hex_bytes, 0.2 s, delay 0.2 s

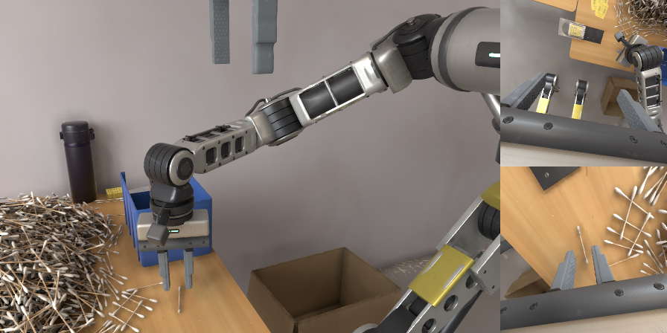R -123 414 619, 0 100 0, -99 0 -15, 26. L -12 34 476, 0 100 0, -39 0 92, 110. Camera 453, 0 32 95, 100 0 0

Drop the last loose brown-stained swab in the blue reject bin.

8047F48EA80080081BC3F800800800800800800000
